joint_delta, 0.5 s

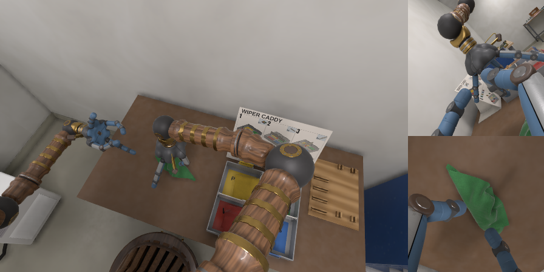R joints 26 78 -113 104 72 -71 7, 572 -19 175, -1 -1 -100, 23 97 -1, 46, tips 0 -33 179, 146 0 157, 0 33 179, -146 0 157. L joints 82 27 -84 77 132 -95 -8, 556 210 290, 0 -97 26, -100 0 0, 27, tips 0 24 179, 146 0 157, 0 -23 179, -146 0 158. Torso joints 590. Base. Camera 257 -259 1090, 45 15 -88, 31 -95 0

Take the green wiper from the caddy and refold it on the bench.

R417449474386478548394501t500500500i500500500m500499500r500500500 L500500500501500500500501t500500500i500500500m499499500r500500500 B500500500
